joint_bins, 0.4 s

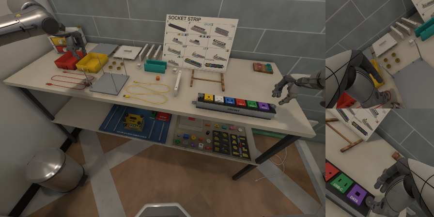R joints 26 107 -45 126 55 -43 67, 536 -511 959, 0 0 -100, 98 -18 1, 28, tips 15 28 134, 25 73 136, 7 73 135, -11 43 71. L joints 79 70 -71 88 81 -56 27, 774 371 1041, 0 0 -100, -98 22 0, 12, tips 15 -30 134, 16 -70 136, 7 -47 80, -11 -43 71. Torso joints 672. Base. Camera 133 -3 1369, 66 -2 -75, -3 -100 0

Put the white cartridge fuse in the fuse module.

128 128 128 128 127 128 129 70 128 128 128 128 128 128 128 128 128 128 128 128 116 125 131 101 144 141 88 30 128 128 128 128 128 128 128 128 128 128 128 128 129 128 128 128
